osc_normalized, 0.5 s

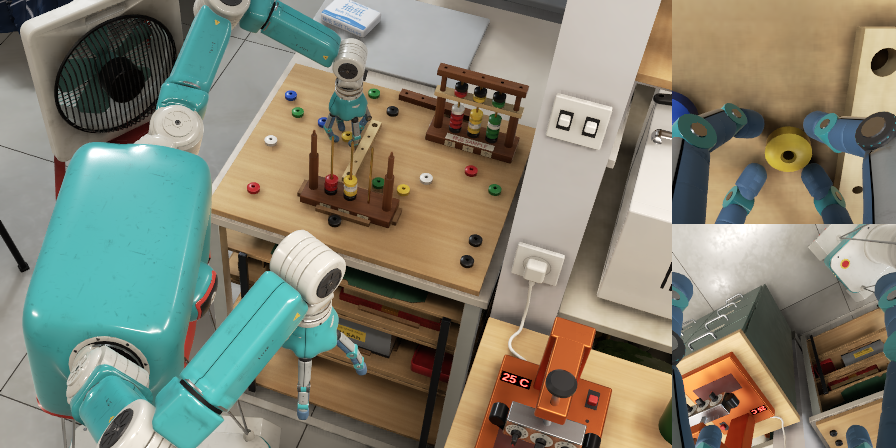R 349 -296 1197, 0 0 -100, 0 100 0, 126, tips 0 -73 123, 72 0 123, 0 72 123, -72 0 123. L 371 583 778, 0 0 -100, 89 46 0, 37, tips 0 25 123, 25 0 123, 0 -25 124, -25 0 124. Base. Camera 402 -1031 2349, -2 65 -76, 100 6 3

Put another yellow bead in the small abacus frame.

[0.000, 0.000, 0.000, 0.000, 0.000, 0.000, -1.00, 0.000, 0.000, 0.000, 0.000, 0.000, 0.000, 0.000, 0.000, 0.000, 0.000, 0.000, 0.000, 0.000, 0.000, -0.006, -0.003, 0.015, 0.000, 0.87, 0.000, -0.045, -0.003, -0.036, 0.000, 0.001, 0.000, 0.038, 0.001, 0.036, 0.000, 0.001, 0.000, 0.000, 0.000]
